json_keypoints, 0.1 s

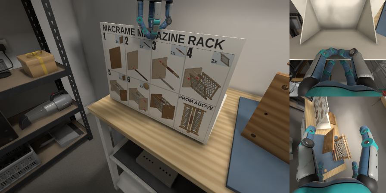R 331 -310 480, 60 65 -46, 74 -67 3, 126, tips 0 -73 123, 72 0 123, 0 72 123, -72 0 123. L 489 264 299, -8 1 -100, 67 -74 -6, 2, tips 0 8 121, 8 0 123, 0 -7 122, -7 0 122. Base. Head 35 35. Camera 148 51 379, 67 47 -57, 57 -82 0
{"right": {"points": [259.0, -388.9, 535.2, 276.7, -261.7, 478.1, 385.5, -359.2, 481.9], "thumb": [0.0, -72.5, 123.2], "index": [72.4, 0.0, 123.3], "middle": [0.0, 72.4, 123.3], "ring": [-72.4, 0.0, 123.3]}, "left": {"points": [498.1, 262.6, 418.3, 496.0, 256.0, 298.0, 481.3, 272.1, 299.4], "thumb": [0.0, 8.2, 121.2], "index": [8.1, 0.0, 122.7], "middle": [0.0, -7.1, 122.0], "ring": [-7.0, 0.0, 121.9]}, "base": [0.0, 0.0, 0.000], "head": [0.610, 0.610]}

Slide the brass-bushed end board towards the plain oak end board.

{"right": {"points": [258.7, -389.3, 534.9, 276.5, -262.1, 477.9, 385.3, -359.6, 481.8]}, "left": {"points": [479.5, 262.6, 444.4, 479.1, 256.4, 324.1, 465.6, 271.1, 325.1], "thumb": [0.0, -7.7, 110.0], "index": [-20.9, -2.0, 99.7], "middle": [0.0, 19.9, 100.0], "ring": [20.0, -2.0, 99.9]}}
